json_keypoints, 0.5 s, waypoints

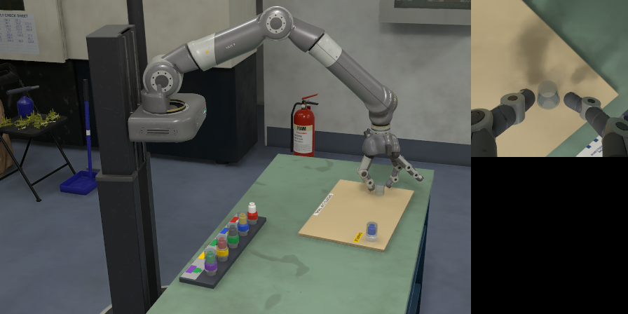R 748 9 870, 5 2 -100, 94 35 5, 37, tips 0 -31 176, 30 125 157, 0 29 178, -30 122 160. Base. Camera 561 -1900 1718, -14 92 -37, 99 13 -3
{"arm": {"points": [742.5, 6.8, 989.8, 721.4, -0.9, 868.5, 775.0, 19.1, 871.5], "thumb": [0.0, -31.3, 175.9], "index": [30.3, 124.5, 157.1], "middle": [0.0, 29.3, 177.7], "ring": [-30.3, 121.7, 159.7]}, "base": [0.0, 0.0, 0.000]}

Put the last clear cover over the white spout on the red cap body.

{"arm": {"points": [742.6, 6.9, 985.9, 728.9, 1.8, 865.0, 768.3, 16.5, 867.2], "thumb": [0.0, -23.6, 175.9], "index": [30.3, 125.1, 156.7], "middle": [0.0, 23.2, 177.7], "ring": [-30.3, 124.4, 157.0]}}
